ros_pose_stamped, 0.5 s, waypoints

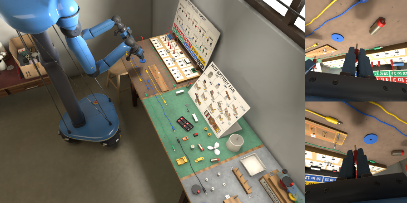R 520 -75 115, 43 20 -88, -58 81 -10, 10. L 518 120 113, 45 -37 -81, 67 74 3, 10. Base. Camera 86 -1374 1339, 23 56 -80, 93 -37 0
right_pose: {position: {x: 0.5199, y: -0.0747, z: 0.1148}, orientation: {x: -0.308, y: 0.920, z: 0.026, w: 0.242}}
right_gripper: {position: 0.0103}
left_pose: {position: {x: 0.5183, y: 0.1202, z: 0.1131}, orientation: {x: 0.347, y: 0.886, z: -0.097, w: 0.293}}
left_gripper: {position: 0.0103}
base: {forward: 0.0000, left: 0.0000, turn_left: 0.000}

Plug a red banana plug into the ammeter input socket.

right_pose: {position: {x: 0.5198, y: -0.0632, z: 0.1216}, orientation: {x: -0.227, y: 0.912, z: 0.085, w: 0.332}}
right_gripper: {position: 0.0003}
left_pose: {position: {x: 0.5193, y: 0.1086, z: 0.1209}, orientation: {x: 0.228, y: 0.912, z: -0.081, w: 0.332}}
left_gripper: {position: 0.0002}
base: {forward: 0.0001, left: 0.0000, turn_left: 0.000}
